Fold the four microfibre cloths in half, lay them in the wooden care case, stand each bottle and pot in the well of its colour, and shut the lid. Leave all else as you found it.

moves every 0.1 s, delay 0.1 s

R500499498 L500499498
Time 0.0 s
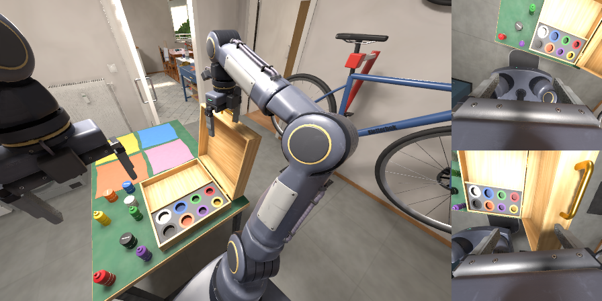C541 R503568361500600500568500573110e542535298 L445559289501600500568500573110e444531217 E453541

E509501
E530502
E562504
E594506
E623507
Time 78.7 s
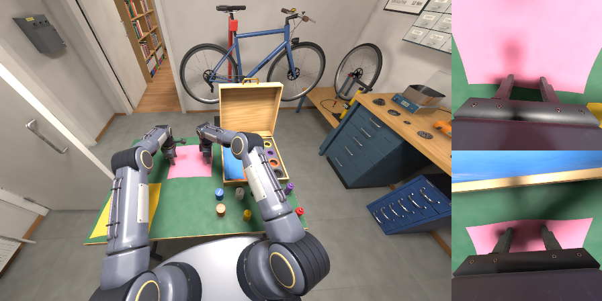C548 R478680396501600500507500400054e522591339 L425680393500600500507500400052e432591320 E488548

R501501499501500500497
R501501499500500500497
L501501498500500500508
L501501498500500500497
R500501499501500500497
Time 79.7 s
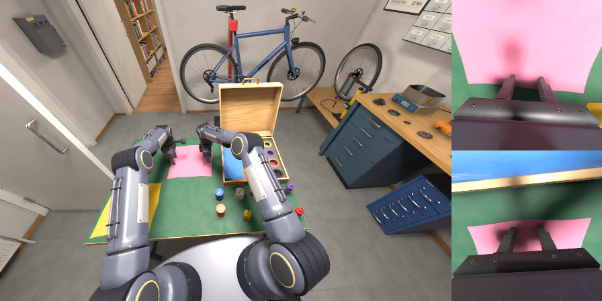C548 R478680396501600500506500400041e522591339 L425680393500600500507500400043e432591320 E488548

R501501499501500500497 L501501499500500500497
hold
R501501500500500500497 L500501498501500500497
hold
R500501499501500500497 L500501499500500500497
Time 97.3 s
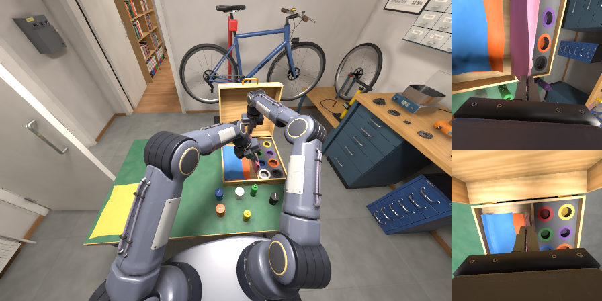C548 R538644415499599512600500507003e563573334 L541644365551586503586449506003e475560302 E488548

hold
hold
hold
hold
L498499499
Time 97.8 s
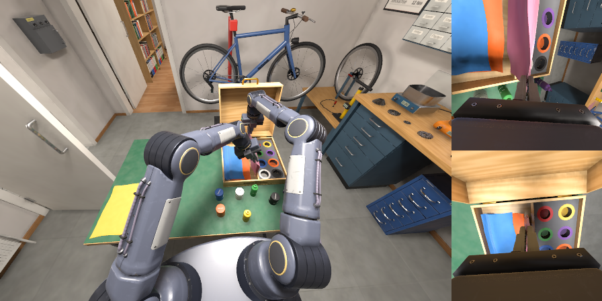C548 R538644415499599512600500507003e563573334 L541644365551586503586449506003e475560302 E488548

hold
hold
hold
hold
hold
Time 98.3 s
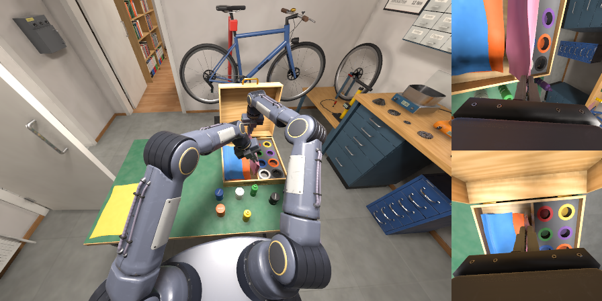C548 R538644415499599512600500507003e563573334 L541644365551586503586449506003e475560302 E488548

hold
hold
hold
hold
hold
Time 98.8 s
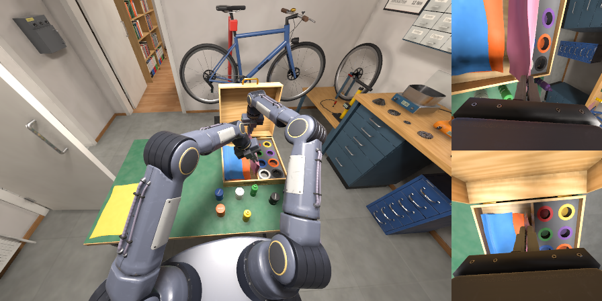C548 R538644415499599512600500507003e563573334 L541644365551586503586449506003e475560302 E488548

hold
hold
hold
hold
hold
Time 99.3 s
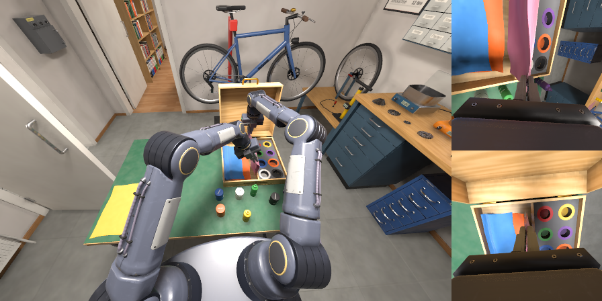C548 R538644415499599512600500507003e563573334 L541644365551586503586449506003e475560302 E488548

hold
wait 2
R499500499 L499500498
R498504498 L499503498501500499500
R497509498 L498507498
R495512498501500499500 L495510498
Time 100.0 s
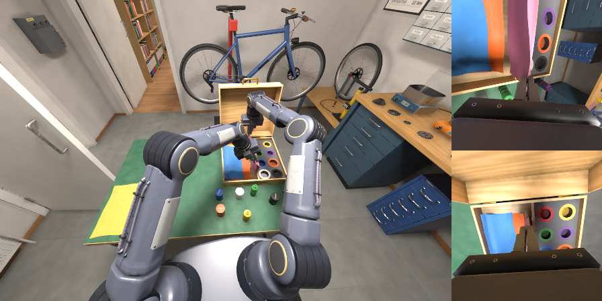C548 R537646415499599512600500507003e563573335 L541646365551586504586448505003e474560302 E488548

R492511498 L492511498500499500500
R486507498501500498500 L487508498
R482505497500500497500 L483505498500500501500
R481505497500500497500 L482504498
R483506498500500496500 L482506497500500501500
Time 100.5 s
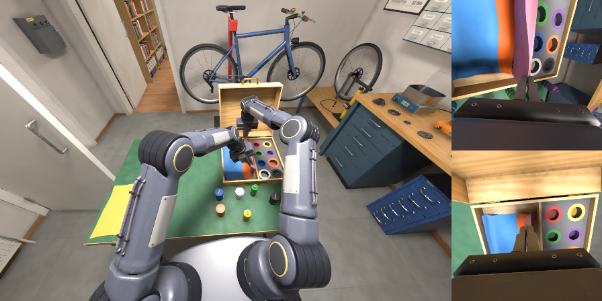C548 R531651414503599512600496507003e558575336 L534651364551586504586449506003e471559303 E488548

R484507498501500496500 L484508497
R484509498501500495500 L484509498
R485510498501500495500 L485510498
R485510498500500496500 L486510498
R486510498500500496500 L486511498
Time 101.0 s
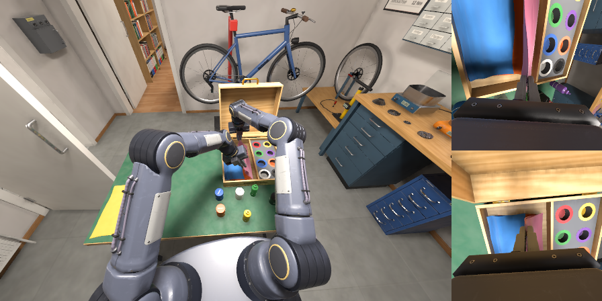C548 R523656414511599513599488506003e550578338 L526656364550586504586450506003e466560305 E488548

R486511497501500496500 L486511498
R486512497501500496500 L486512498
R487511498500499496500 L487512497
R487512498500500496500 L487512498
R487512498501500496500 L487512498
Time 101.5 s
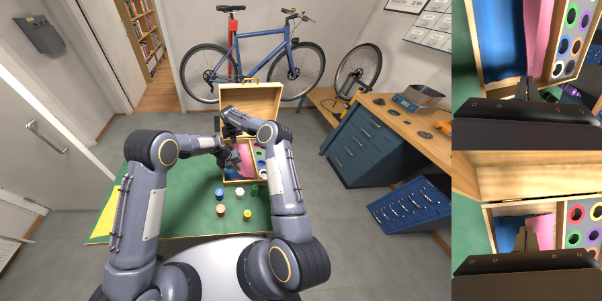C548 R515663414519597513598480507003e541582340 L519663363550586504586450506003e461562307 E488548

R487512498501500496500 L487512498
R488511498500500496500 L488512498
R490510498500500497500 L490510498
R493507498501500498500 L493507498
L496503499
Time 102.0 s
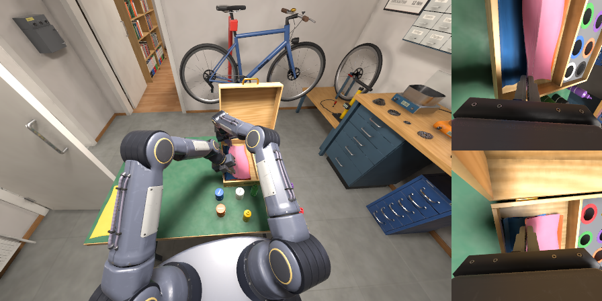C548 R510669413525596514596474506003e534587341 L514669362550586504586450506003e457564310 E488548

R499500499500500499500
R500499499
L500500499
hold
hold
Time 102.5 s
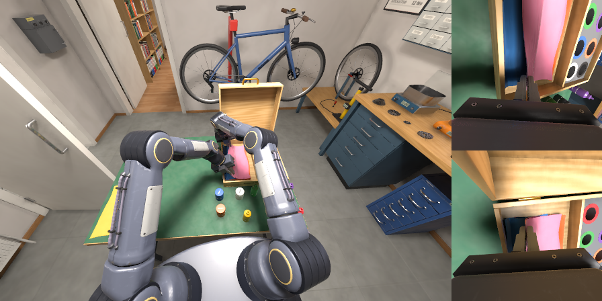C548 R510669413525596514596474506003e533588341 L513669363550586504586450506003e457564310 E488548

hold
hold
hold
R500499499500500500516 L500499499500500500516
hold
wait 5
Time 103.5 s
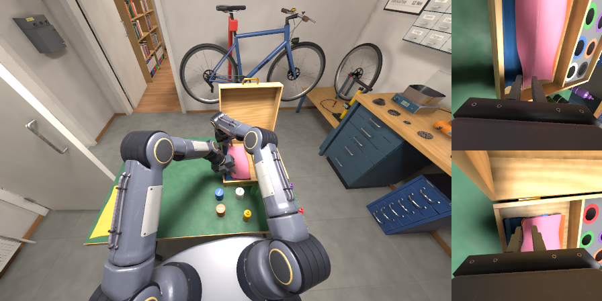C548 R510669413525596514596474506019e533588341 L513669363550587504586450506019e457564310 E488548

hold
R496488498 L495488499
R491476498500500501500 L490476498500501500500
R489470497 L488471497
R491471497500501502500 L489472497499502501500
R494471497499503503500 L489472497499502503500
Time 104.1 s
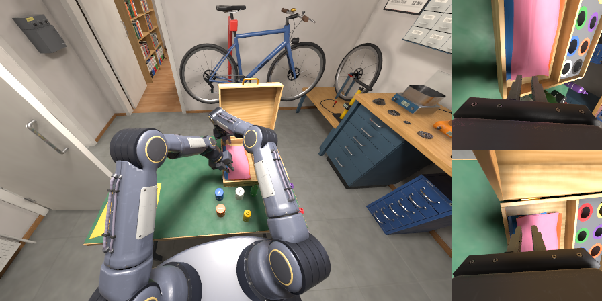C548 R506660413524596514597475506019e532584339 L510660362550587503586450505019e454558305 E488548

R495470496499504505500 L489470497500503504500
R496470495499504507500 L490470495500504505500
R498473495499504508500e512491498 L491473495500504506500
R500483496 L494483497
hold
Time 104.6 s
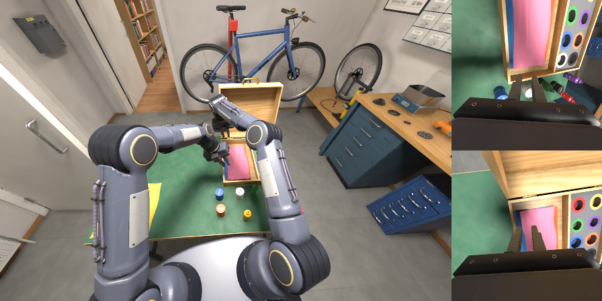C548 R504645412514598511599486500019e536578338 L504645361543590500590457500019e455550298 E488548

L499499499
hold
hold
hold
hold
R501499498
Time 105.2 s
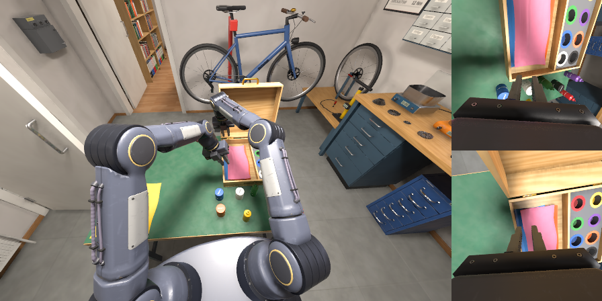C548 R504645411514598511599486500019e536578338 L504645361543590500590457500019e455550298 E488548

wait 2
R500499499
hold
R498499496500501501540 L496499497500502501540
R494499491500504501540 L487500495500504502540
R490499487500506501540 L477500492501506502540
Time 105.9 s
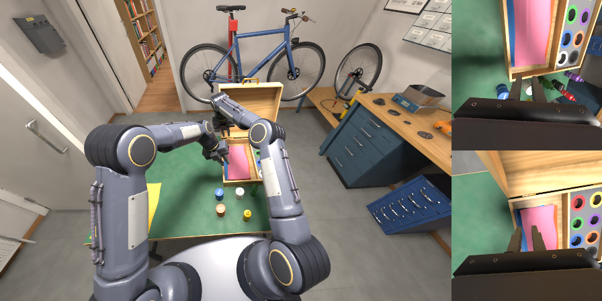C548 R504645410513599510599487498019e536577337 L503645360542591499591458498019e454550298 E488548

R485499483500508501540 L469500489502508503540
R482499478499510502535 L463499487502509504540e486493492
R478499474499512502500 L456499485502511505534e485493491
R476500472499513502500 L451500484502513505500
R474500470500513503500 L449500483502514506500
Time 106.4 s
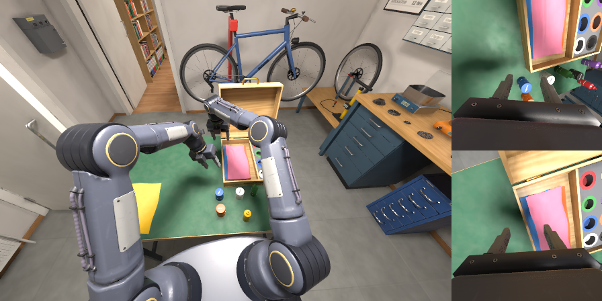C548 R495645400513599507597489480068e534571334 L483645354535594496592465481059e445546293 E488548

R474499469500514503500 L448500483501514506500
R473499469499514503500 L449500484502514506500
R472500469499515503500 L448500484502514506500
R472500469499515503500 L449500484502514507500
R472500470499514503500e490497495 L451500484502514506500
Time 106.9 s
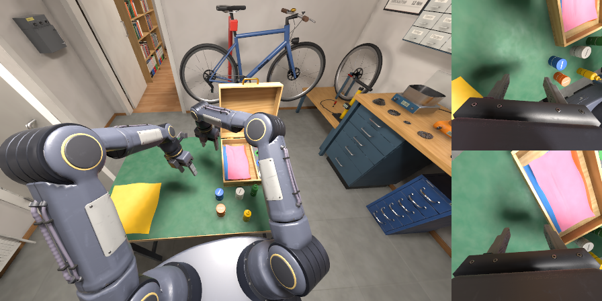C548 R480645384509600504589494455068e530565329 L456645346523597492586475456068e434542286 E488548

R472500470499514503500 L451500485502515506500
R471501470499514503500 L451500485502515506500
R471501470499514502500 L453500485502514506500
R471502470500514502500 L454501486502513504500
R470504470500514502500 L454504487502514503500
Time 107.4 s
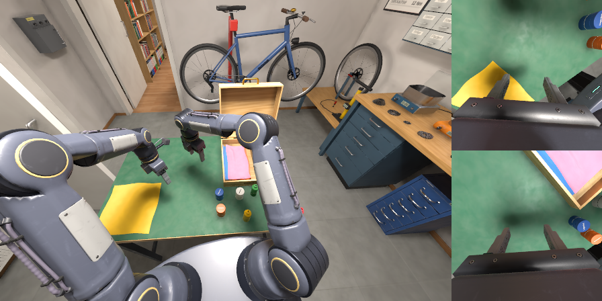C548 R465645368505600500575496433068e522562325 L429645338511599491573486434068e426541279 E488548

R469506470500515501500 L454507487502514502500
R470509471500514501500 L456509487502514502500
R469512470500514501500 L456512487502514502500e486504498
R470515471500514501500 L457514487502514501500e486506500
R469516471500514501500 L457516488503514501500
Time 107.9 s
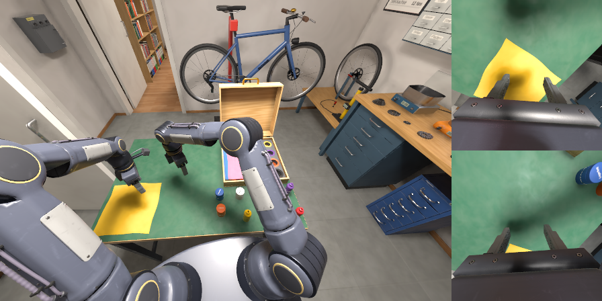C548 R448651352503600499554498416068e510564319 L404651331506600493553491416068e417543277 E488548

R468518471500514501500e475512491 L458518488503514502500
R467520471501514502500e473515491 L459520488502515502500
R467523470501514502500 L459523488502515502500
R468523471500514501500 L461523489503514501500
R468523471500514501500 L461523488503513501500
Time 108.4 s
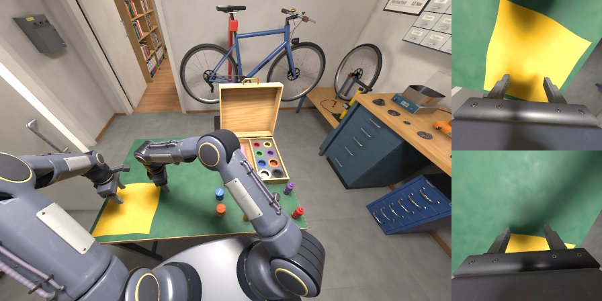C548 R429662337501600500530499405068e495572312 L381662325502600496529496404068e406550277 E488548

R471521475500512501500 L465521490502512501500
R475519478500510501500 L471518492502511502500
R479516482501509501500 L477516494502509502500
R484512485501507501500 L482512494501506501500
R490507490500504501500 L489507496501504501500
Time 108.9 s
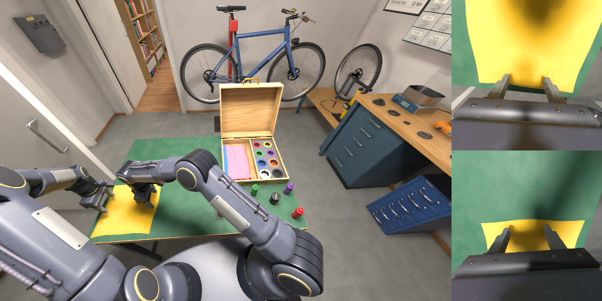C548 R415673325501600500509500400068e483582305 L365673321500600499509499400068e397558277 E488548

L496502498
R500499499
hold
hold
hold
hold
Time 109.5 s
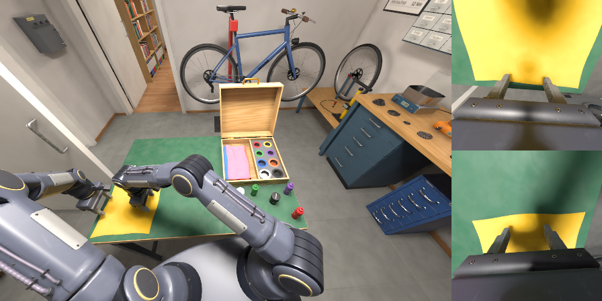C548 R413674324500600500507500400068e482583304 L362675320499600500507500400068e396559277 E488548

R502499500 L502498500
hold
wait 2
R502505499 L501505499
R503511499 L502510498500500499500
R503513499 L502512498
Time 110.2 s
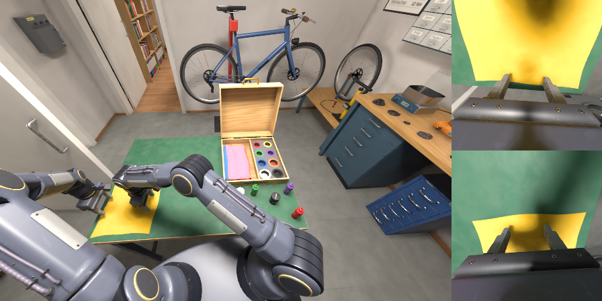C548 R413676324500600500507500400068e482584305 L363676320500600500507500400068e395560278 E488548

R502510499 L501509498500500500500
R502507499 L502507498
R502504499 L502504499
R501502499 L501502499
hold
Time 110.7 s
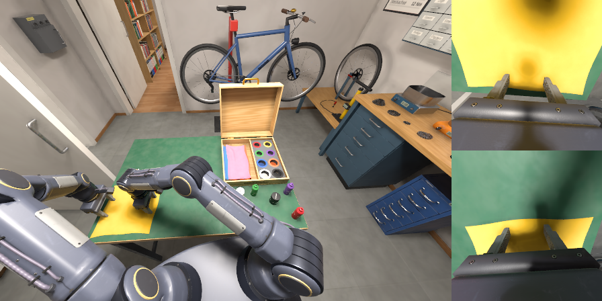C548 R414681324500600500507500400068e481586305 L363680320500600500507500400068e394562279 E488548

R501502499
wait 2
R501501499500500500497 L501502499500500500497
R501501499500500500496 L501502499500500500496
R501502499500500500508 L501501499500500500508
hold
R502501499500500500497 L501502499500500500497
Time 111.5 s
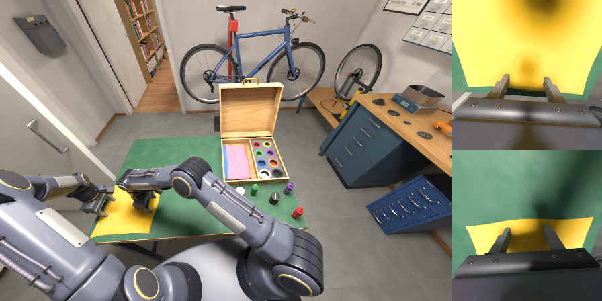C548 R413681324500600500507500400064e481586305 L363680320500600500507500400064e394562279 E488548

hold
hold
R501502499500500500508 L501501499500500500508
L501501499500500500497
hold
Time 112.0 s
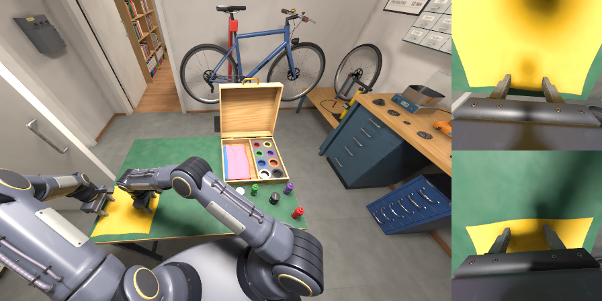C548 R414681324500600500507500400062e481586305 L363680320500600500507500400062e394562279 E488548

R502501499500500500497
L501502499500500500497
hold
L501501499500500500497
R501502499500500500508
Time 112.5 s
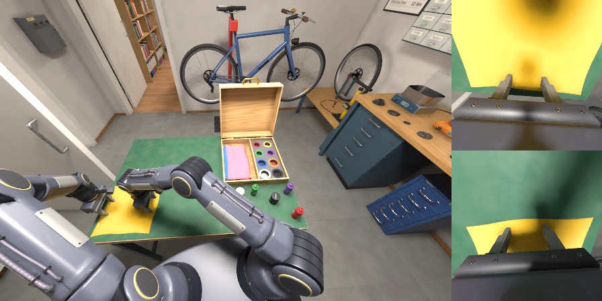C548 R414681324500600500507500400059e481586305 L363680320500600500507500400055e394562279 E488548

R501502499500500500497 L501502499500500500497
hold
L501501499500500500497
R502502499500500500497
L501502499500500500497
